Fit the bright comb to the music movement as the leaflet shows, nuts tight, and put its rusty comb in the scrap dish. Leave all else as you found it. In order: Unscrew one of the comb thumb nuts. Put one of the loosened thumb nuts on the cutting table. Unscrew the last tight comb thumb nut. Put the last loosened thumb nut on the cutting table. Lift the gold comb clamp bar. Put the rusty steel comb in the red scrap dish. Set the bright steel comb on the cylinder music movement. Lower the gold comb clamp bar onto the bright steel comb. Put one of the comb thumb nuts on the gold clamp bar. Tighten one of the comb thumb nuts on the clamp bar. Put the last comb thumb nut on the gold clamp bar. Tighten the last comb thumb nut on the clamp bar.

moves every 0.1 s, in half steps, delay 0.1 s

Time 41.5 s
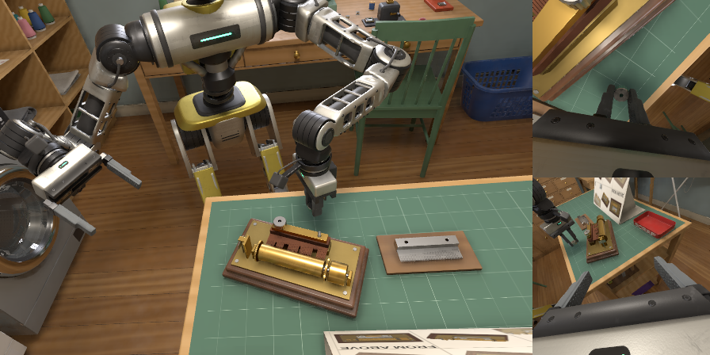C544 R420612349578550462457500410110e360631422 L513649371500600500470500595024e559595426

L500524500500506500500
L500512500
hold
hold
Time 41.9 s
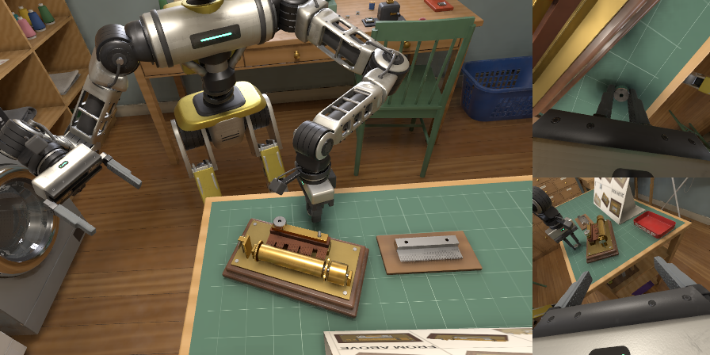C544 R420612349578550462457500410110e360631422 L513654372500600500474500597024e559597427

L500502500500500500518
hold
hold
hold
L500496500
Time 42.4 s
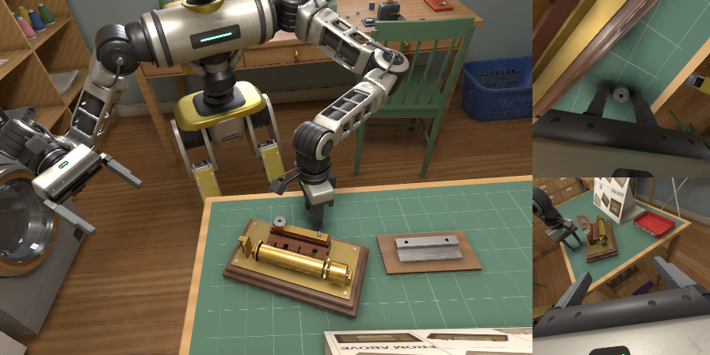C544 R420612349578550462457500410110e360631422 L513654372500600500474500597042e559598427

L500488500
L499472498500504500500
L498454496500514500500
L495438493500536500500
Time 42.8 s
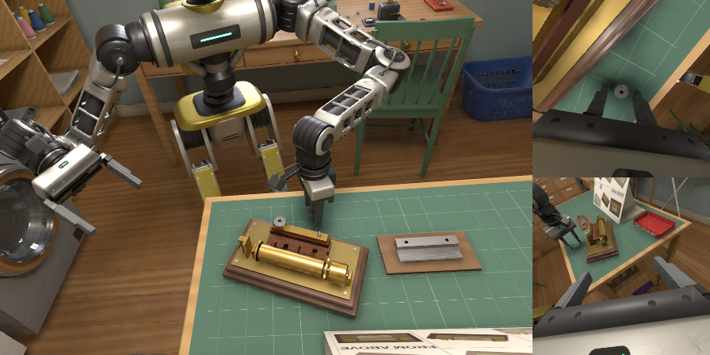C544 R420612349578550462457500410110e360631422 L513650371500600500477500597042e559596427

L488426488500560500500
L483424481500580500500
L478430474500590500500
L472442469500596500500
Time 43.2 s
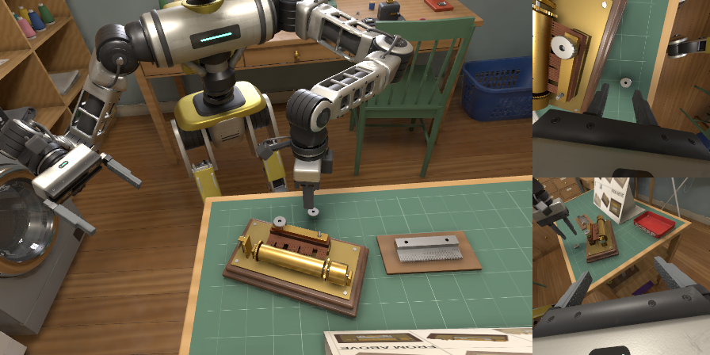C544 R420612349578550462457500410110e360631422 L509632367500600499535500594042e557585421

L470454465500598500500
L467466462500596500500
L466476460500596500500
L466484460500596500500
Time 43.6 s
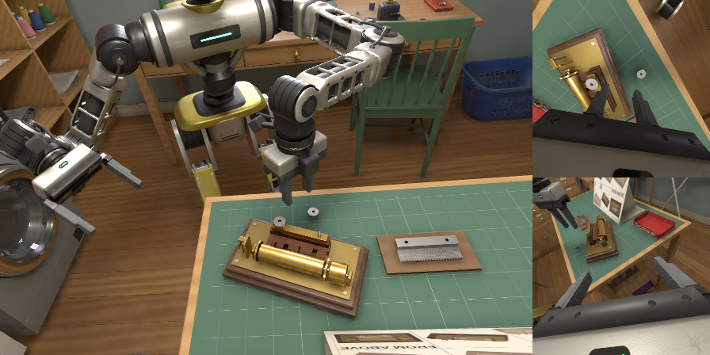C544 R420612349578550462456500410110e360631422 L502624359500600500589500546042e548579414

L467492462500596500500
L470498465500586500500
L476506473498570501500
L484510483498546501500
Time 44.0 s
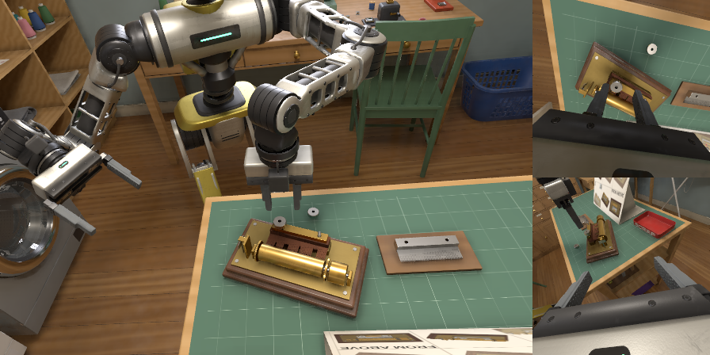C544 R420612349578550462456500410110e360631422 L495623352499600500599501483042e538577409

L494510492499522498500
L498508496499508498500
hold
hold
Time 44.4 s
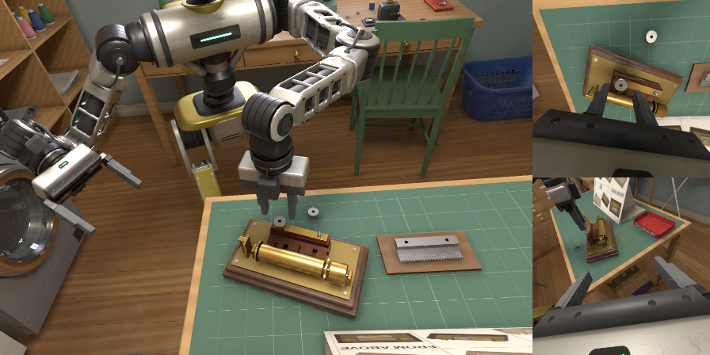C544 R420612349578550462457500410110e360631422 L494625351500600500596500473042e536577408

hold
L500508500500514500500
L500520500500526500500
L501534502500524500500
L501540502500518500500
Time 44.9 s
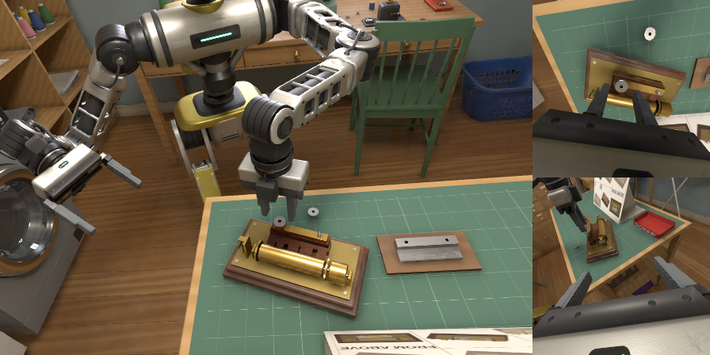C544 R420612349578550462457500410110e360631422 L494627351500600500593500463042e536578409

L500532500498510501500
L500520500
L500508500500500500500
hold
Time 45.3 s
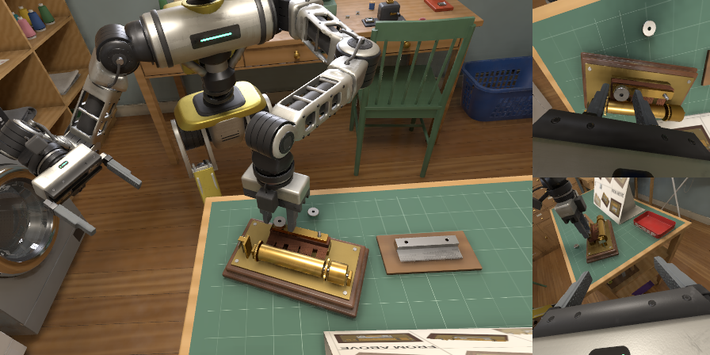C544 R420612349578550462457500410110e360631422 L494634351500600499589500455042e537582409

hold
L500500500500450500471
L500500500500402500500e498510501
L500500500501386502500
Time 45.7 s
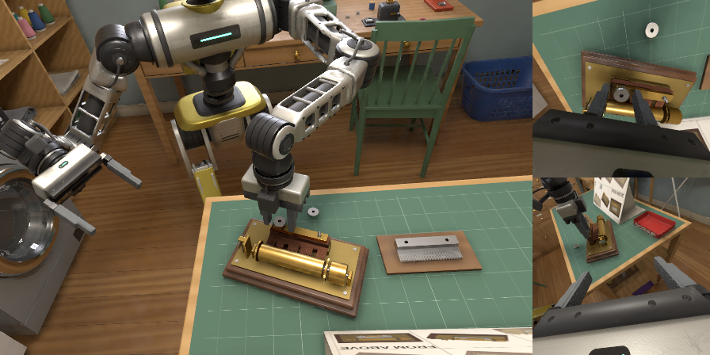C544 R420612349578550462457500410110e360631422 L494634351500600500598500480025e537582409

L500500500501384502500
L500500500500382500500
L500500500500382500500
L500500500501382502500
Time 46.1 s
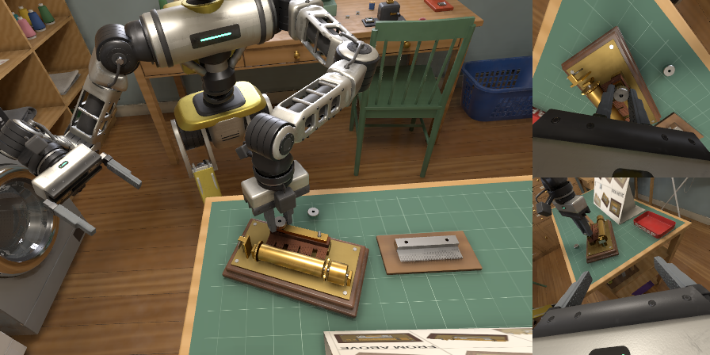C544 R420612349578550462457500410110e361631422 L494634351500600500577500563025e536584409

L500500500501384502500
L500500500500384500500e496516502
L500500500500382500500
L500500500500382500500
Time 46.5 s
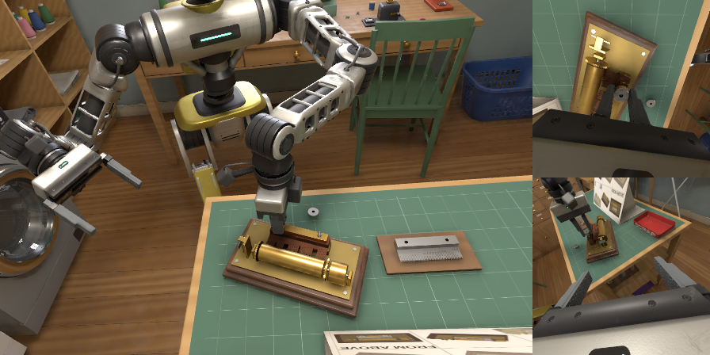C544 R420612349578550462457500410110e361631422 L494634351500600500510500599025e536586409

L500500500500384500500
L500500500500384500500
L500500500500384500500
L500500500500384500500
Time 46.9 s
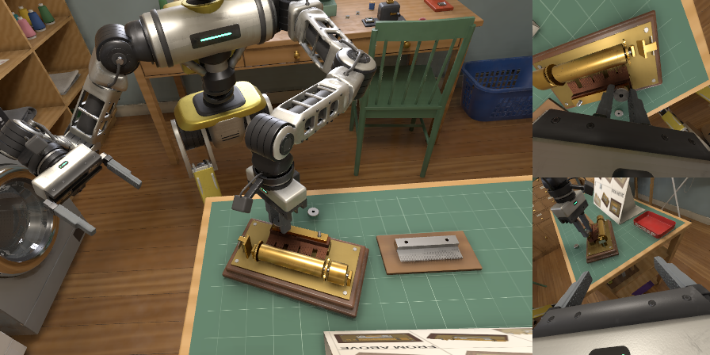C544 R420612349578550462457500410110e361631422 L494634351500600500429500570025e535587409

L500500500500382500500
L500500500500382500500
L500500500498384501500e496516502
L498500501498384501500
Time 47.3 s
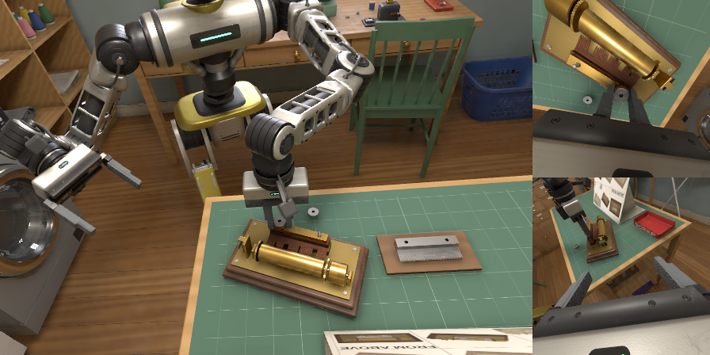C544 R420612349578550462457500410110e361631422 L494634351500600500403500477025e534590410

L498500501501382502500
L498500501501382502500
L498500501501384502500
L498500501501384502500
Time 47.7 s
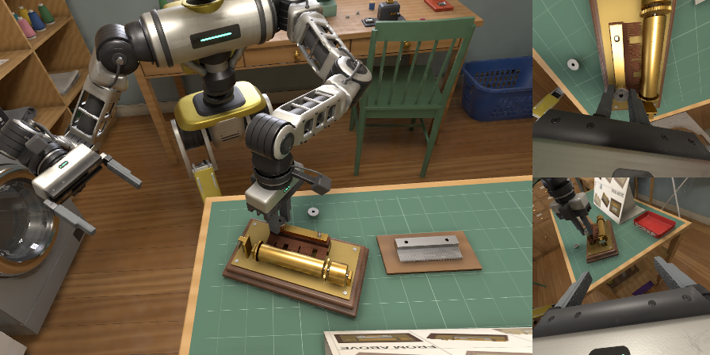C544 R420612349578550462457500410110e361631422 L494634351500600500457500410025e533593410

L498500501500384500500e498504501
L498500501498384501500
L498500501499392503500
L498500501501432502500
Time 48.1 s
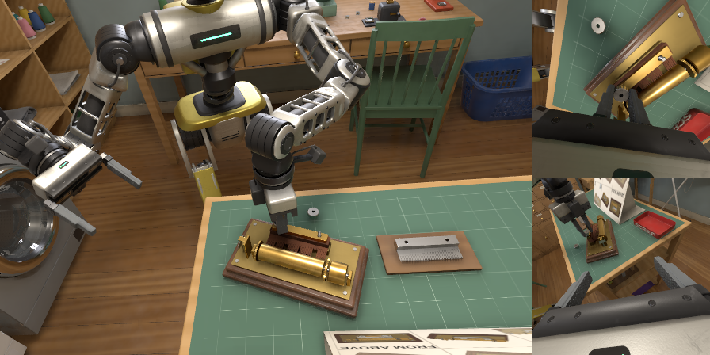C544 R420612349578550462457500410110e360631422 L494634351500600500533500405025e533594410

L498500501500476500500
hold
hold
L498500501500550500510
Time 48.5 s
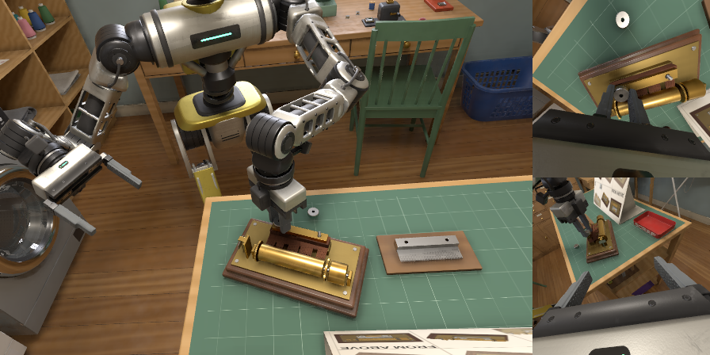C544 R420612349578550462457500410110e360631422 L494634351500600500560500420025e532595410

L498500501500600500509
L502500499500618500500
L502500499500618500500
L502500499500616500500
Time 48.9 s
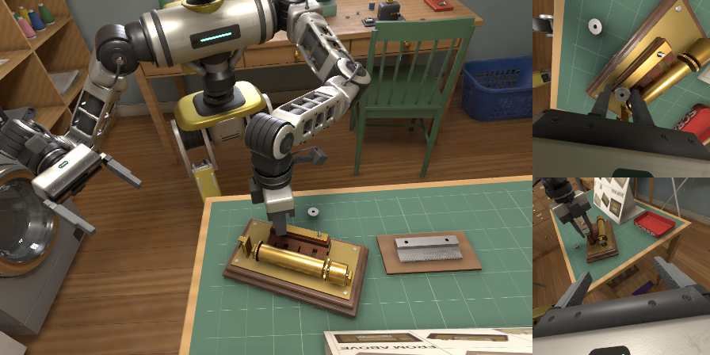C544 R420612349578550462457500410110e360631422 L494634351500600500493500400034e534592410

L500500500498616501500
L500500500498616501500
L500500500499616498500
L502498499499616498500
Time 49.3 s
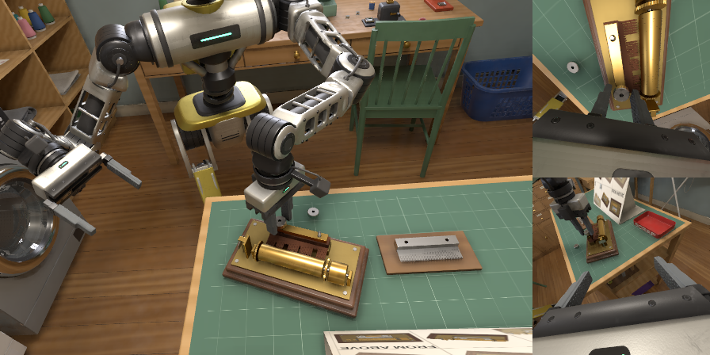C544 R420612349578550462457500410110e360631422 L494634351499600500425499434034e535590410

L500500500500618500500
L500500500500618500500
L500500500500616500500e499496498
L500500500500616500500
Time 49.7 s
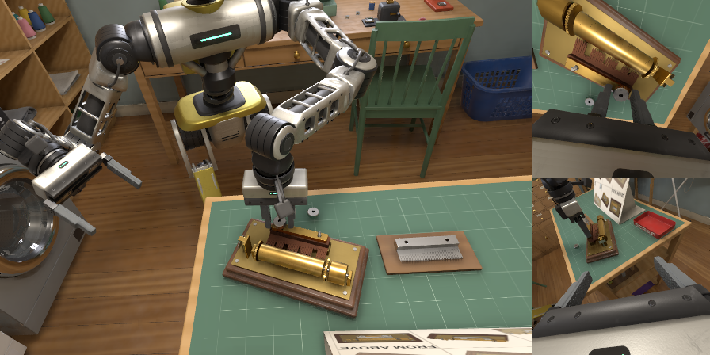C544 R420612349578550462457500410110e360631422 L494634351500600500402500518034e536587409

L500500500500616500500
L500500500498616501500
L500500500498618501500
L500498500500618500500
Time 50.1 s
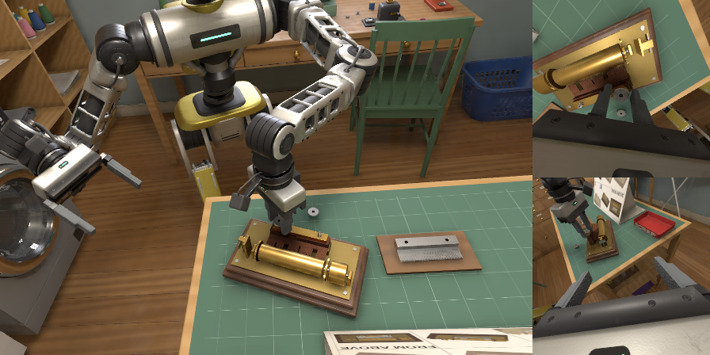C544 R420612349578550462457500410110e361631422 L494634351500600500452500588034e536585409

L500500500499616498500
L500500500500616500500
L500500500500616500500
L500500500500616500500
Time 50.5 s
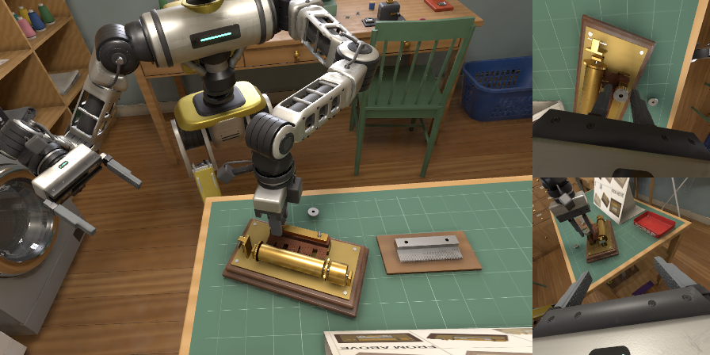C544 R420612349578550462457500410110e361631422 L494634351500600500538500592034e537583409

L500500500499618498500
L500500500499618498500
L500500500500616500500
L500500500500616500500
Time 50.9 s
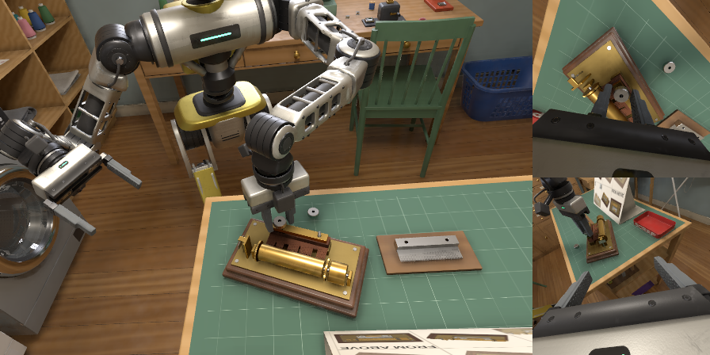C544 R420612349578550462457500410110e361631422 L494634351500600499599500517034e537581409

L500500500500608500500e500500500
L500500500500568500500
hold
hold
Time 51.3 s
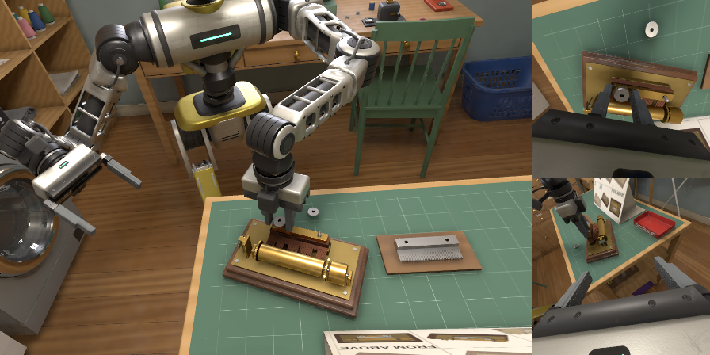C544 R420612349578550462457500410110e360631422 L494634351499600500590500456034e537581409

hold
L500500500500450500480
L500500500500400500500
L500500500500386500500
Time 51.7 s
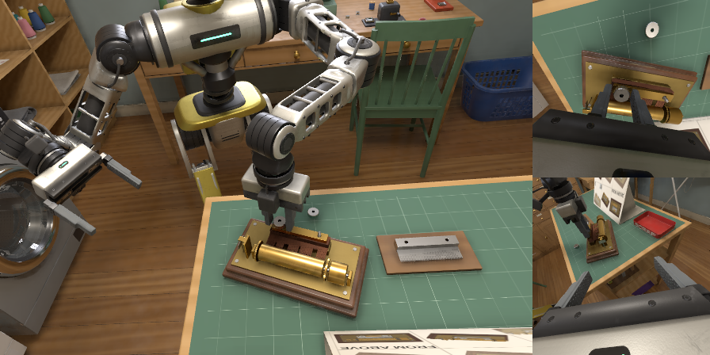C544 R420612349578550462457500410110e360631422 L494634351500600499595500469025e537581409

L500500500501384502500
L500500500501382502500
L500500500501382502500e497510499
L500500500501384502500
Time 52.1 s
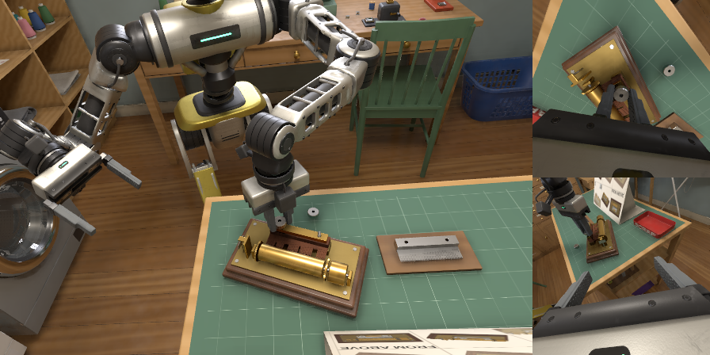C544 R420612349578550462457500410110e360631422 L494634351500600499577500564025e537583409

L500500500501384502500
L500500500500382500500
L500500500500382500500
L500500500501384502500e498512501
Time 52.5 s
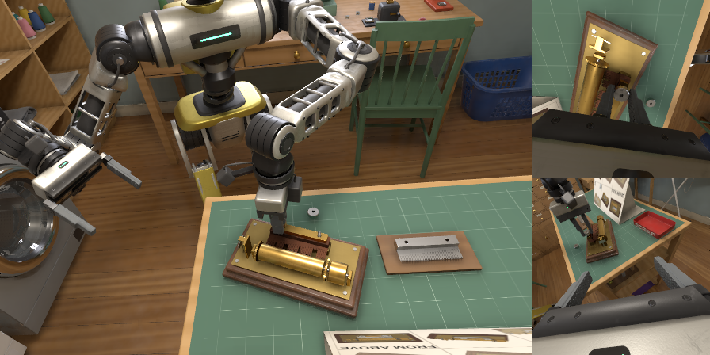C544 R420612349578550462457500410110e360631422 L494634351500600500499500600025e536584409

L500500500501384502500
L500500500500384500500
L500500500500382500500
L500500500501382502500
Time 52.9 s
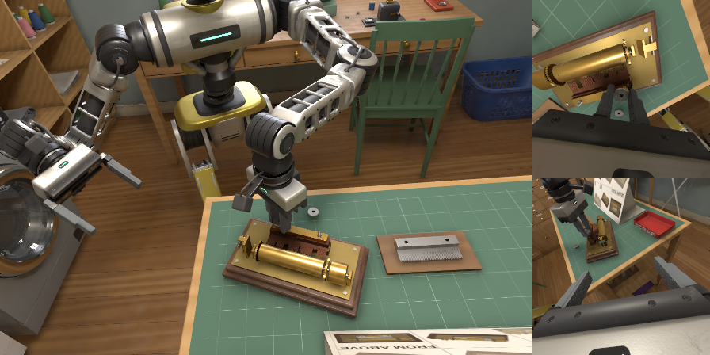C544 R420612349578550462457500410110e360631422 L494634351500600500421500562025e536586409

L500500500501384502500
L500500500501384502500e494518500
L500500500501382502500
L500500500501382502500
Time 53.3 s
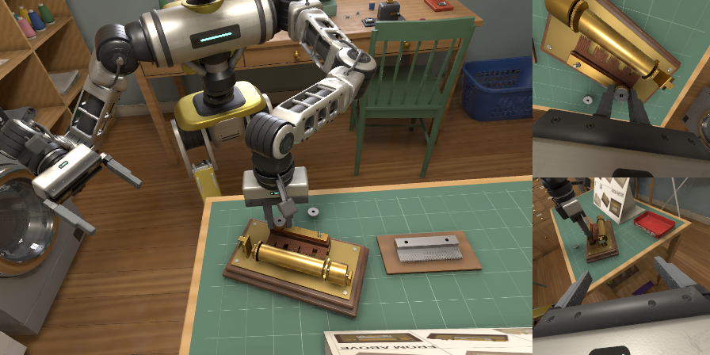C544 R420612349578550462457500410110e361631422 L494634351500600500403500477025e535589409

L500500500501384502500
L500500500501384502500
L500500500500382500500
L500500500500382500500
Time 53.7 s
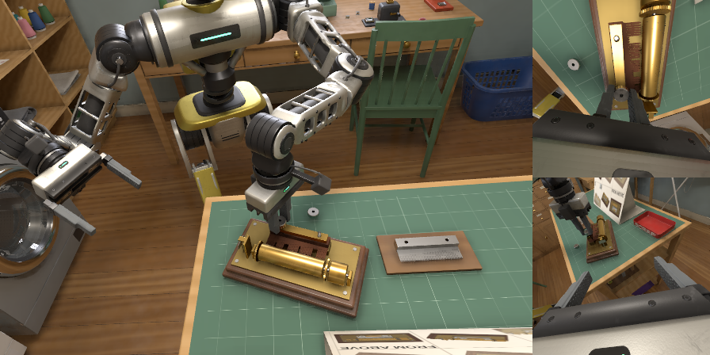C544 R420612349578550462457500410110e361631422 L494634351500600500457500410025e534591410

L500500500500384500500
L500500500500384500500
L500500500500392500500
L500500500500432500500
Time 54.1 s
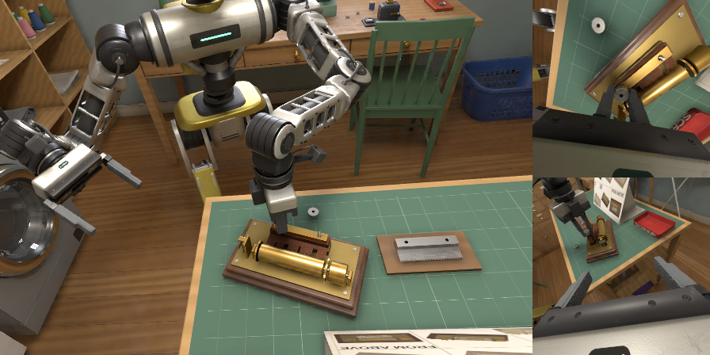C544 R420612349578550462457500410110e361631422 L494634351500600500533500406025e533593410

hold
hold
hold
L500500500500550500510
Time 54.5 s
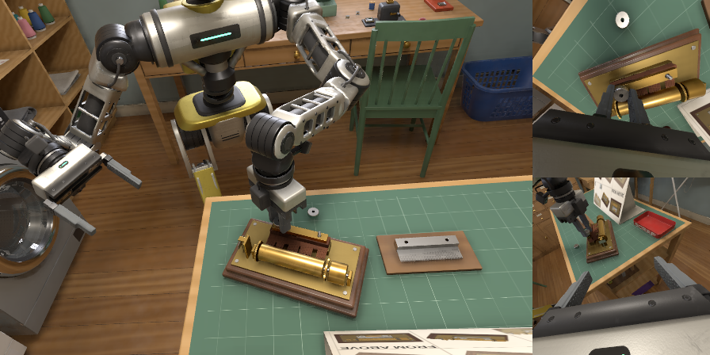C544 R420612349578550462457500410110e361631422 L494634351500600500559500419025e533594410

L500500500500600500509
L500500500498614501500e506492498
L500500500500616500500
L498500501500618500500
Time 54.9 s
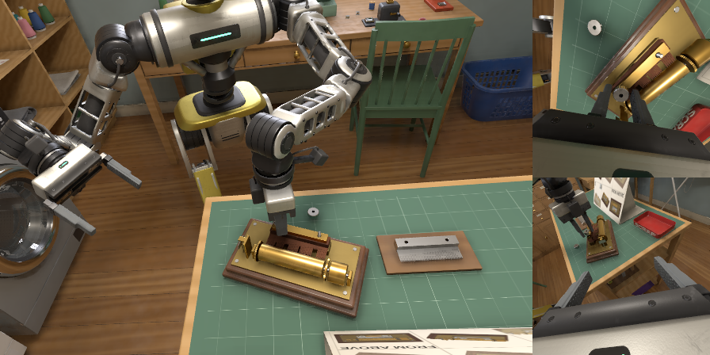C544 R420612349578550462457500410110e361631422 L494634351500600500504500400034e534592410

L500500500500616500500
L500500500500616500500
L500500500500616500500
L500500500498618501500
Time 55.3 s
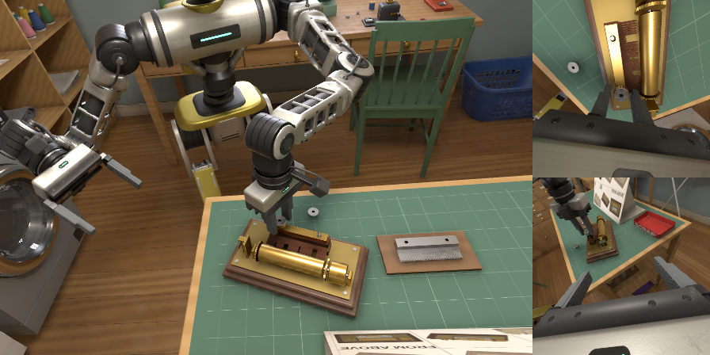C544 R420612349578550462457500410110e361631422 L494634351500600500425500434034e535589409

L500500500498618501500
L502498499499616498500
L500498500499616498500
L500500500500616500500
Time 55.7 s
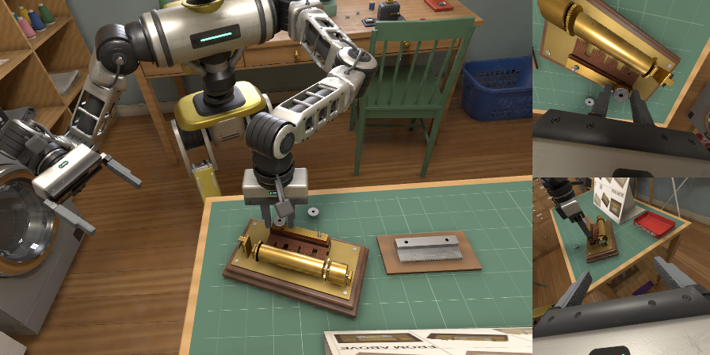C544 R420612349578550462457500410110e361631422 L494633351500600500404500528034e536586409

L500500500500616500500e499498498
L500500500500616500500
L498500501500618500500
L500500500500618500500
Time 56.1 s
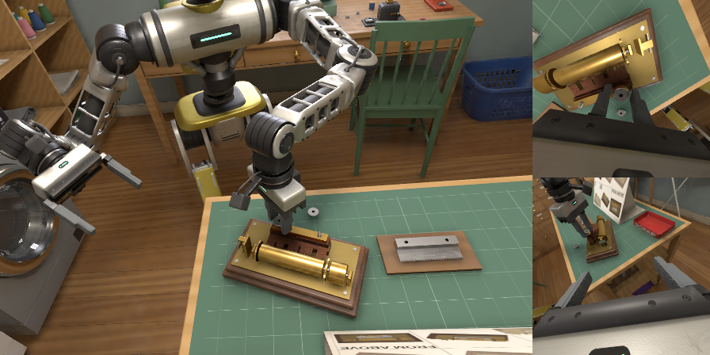C544 R420612349578550462457500410110e361631422 L494634351500600500452500588034e536585409

L500500500500616500500
L502500499500616500500
L500500500500616500500
L500500500500616500500
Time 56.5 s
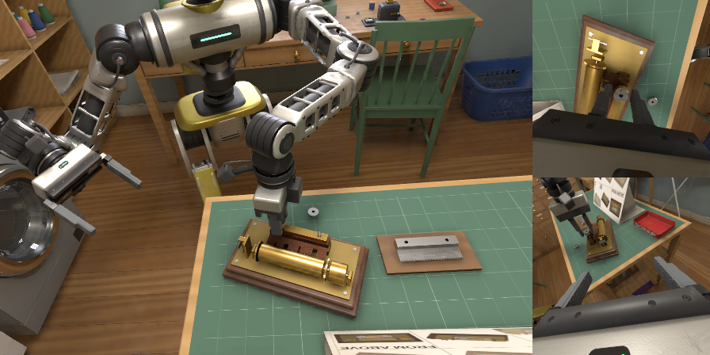C544 R420612349578550462457500410110e361631422 L494633351500600500548500587034e537583409

L500500500500618500500
L500500500500618500500
L500500500499616498500
L500500500499616498500
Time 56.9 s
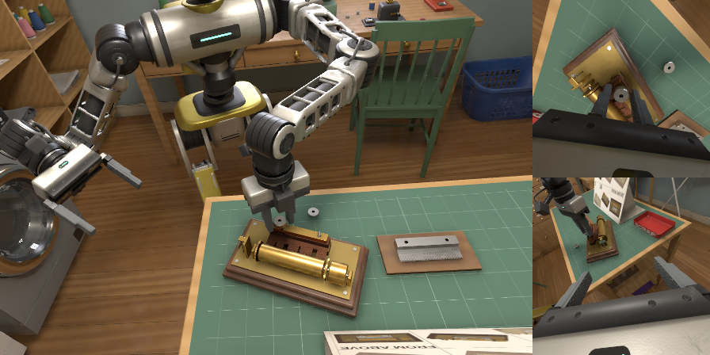C544 R420612349578550462457500410110e361631422 L494634351500600500599500517034e537581409

L500500500500608500500
L500500500500568500500
hold
hold
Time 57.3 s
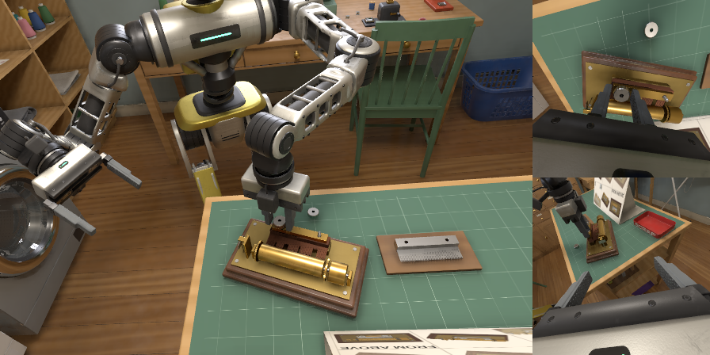C544 R420612349578550462457500410110e361631422 L494634351500600500590500456034e537580409

hold
L500500500500450500480
L500500500501400502500e497512499
L500500500501384502500
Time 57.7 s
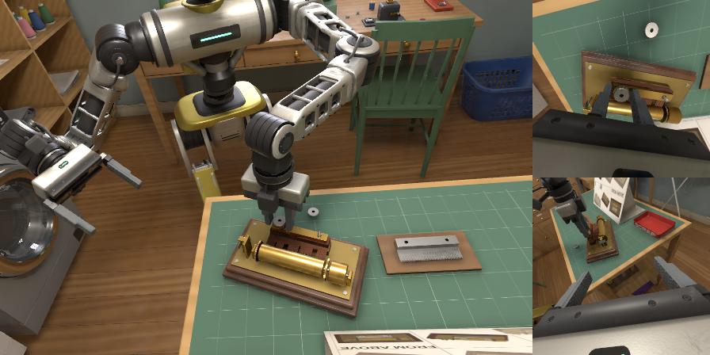C544 R420612349578550462457500410110e361631422 L494633351500600499598500480025e537581409

L500500500501384502500
L500500500500384500500
L500500500500384500500
L500500500500384500500
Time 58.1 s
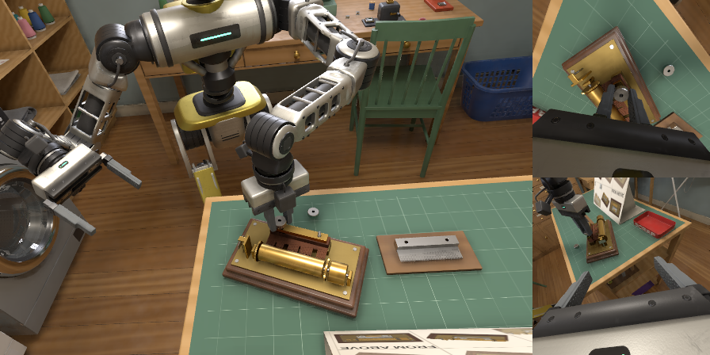C544 R420612349578550462457500410110e361631422 L494633351500600500577500563024e537582409

L500500500500382500500
L500500500500382500500
L500500500500384500500
L500500500500384500500
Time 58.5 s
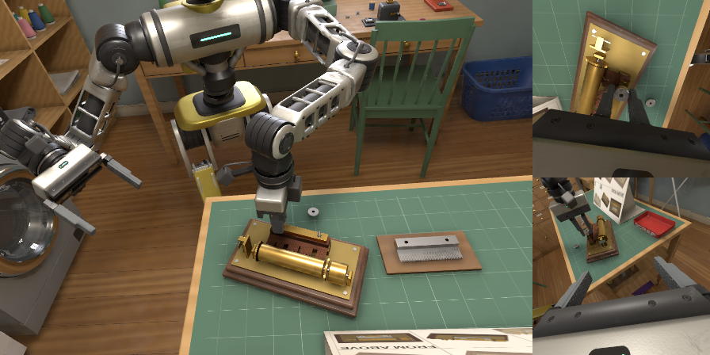C544 R420612349578550462457500410110e361631422 L494633351500600500499500600024e536583409

L500500500498382501500e498516501
L500500500498382501500
L500500500501384502500
L500500500501384502500
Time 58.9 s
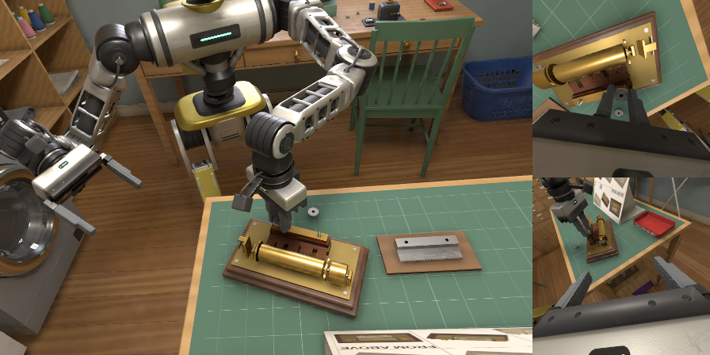C544 R420612349578550462457500410110e361631422 L494633351500600500429500570024e536586409

L500500500500384500500
L500500500500382500500
L500500500501382502500
L500500500501384502500
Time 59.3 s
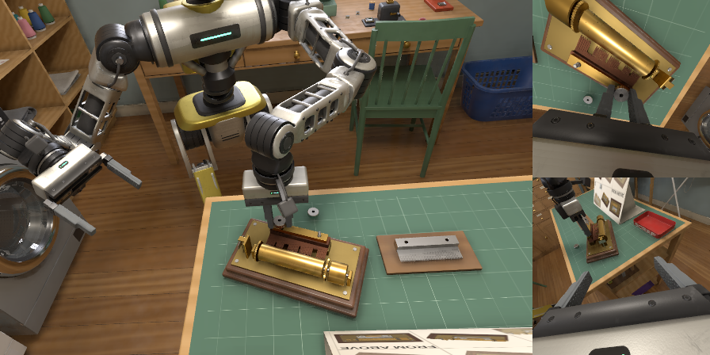C544 R420612349578550462457500410110e361631422 L494633351500600500403500477024e535588409

L500500500500384500500
L500500500500382500500
L498500501500382500500e493522503
L498500501500384500500
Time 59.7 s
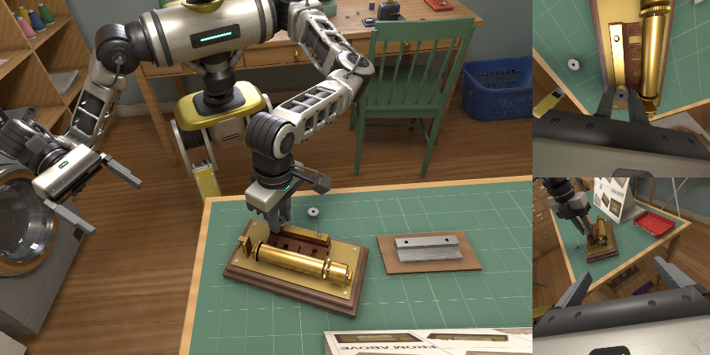C544 R420612349578550462457500410110e361631422 L494633351500600500457500410024e534591410

L498500501500384500500
L500500500500384500500
L500500500500392500500
L500500500500432500500
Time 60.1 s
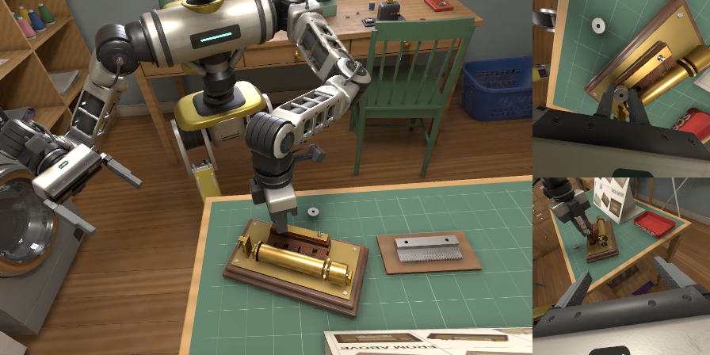C544 R420612349578550462457500410110e360631422 L494633351500600500542500409024e533594410

L500500500500476500500
hold
hold
L500500500498550501510
